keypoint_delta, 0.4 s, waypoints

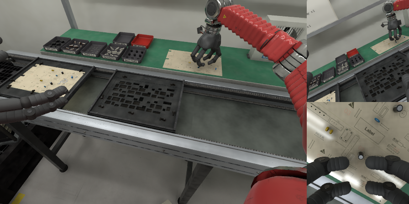R 232 427 633, 0 100 1, 92 0 39, 18, tips 18 -17 131, 18 17 130, -18 17 130, -18 -17 130. L -232 184 241, 46 7 88, 79 41 -45, 126, tips 18 74 147, 18 -74 147, -18 -74 147, -18 74 147. Camera 451, 0 74 68, 100 0 0

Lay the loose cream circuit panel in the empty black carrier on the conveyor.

R500501500495501497504501501t500499500i500500499m500500499r500500499 L500500500
